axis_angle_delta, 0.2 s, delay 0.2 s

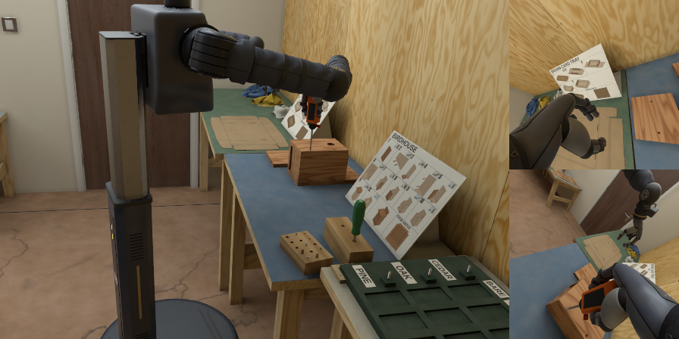R 566 61 294, 8 3 -100, -14 99 2, 34, tips -1 19 122, 22 64 124, 5 72 124, -13 77 121, -28 68 109. L 598 433 289, -6 0 -100, -96 -27 6, 40, tips 15 -19 124, 24 -74 125, 7 -75 126, -10 -40 66, -22 -39 59. Base. Camera -340 -1243 723, 43 81 -39, 89 -44 6

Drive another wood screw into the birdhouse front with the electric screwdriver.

right position: 0.2 -0.2 -2.0; rotation: -0.30 0.72 -0.63 1.5; gripper: 1.9; thumb: 1.8 3.9 -1.2; index: -0.1 -1.3 -0.4; middle: -0.1 -1.0 -0.3; ring: 0.0 -0.5 -0.1; little: 0.0 0.0 0.0
left position: 0.3 0.1 -0.2; rotation: -0.17 0.99 -0.01 0.2; gripper: 4.0; thumb: 0.0 0.0 0.0; index: 0.0 0.0 0.0; middle: 0.0 0.0 0.0; ring: 0.0 0.0 0.0; little: 0.0 0.0 0.0
base: 0.0 0.0 0.0
